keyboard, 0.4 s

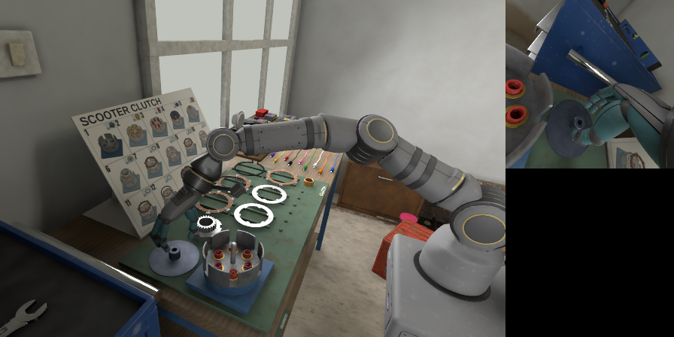R -123 398 443, -1 100 1, -79 0 -62, 41, tips 13 12 104, 20 65 106, 5 66 105. Base. Camera 1279, 3 45 89, 100 -7 0

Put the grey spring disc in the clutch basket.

> a1 f1 w1 e1 x4 thumb 0 3 0 middle 0 -3 0
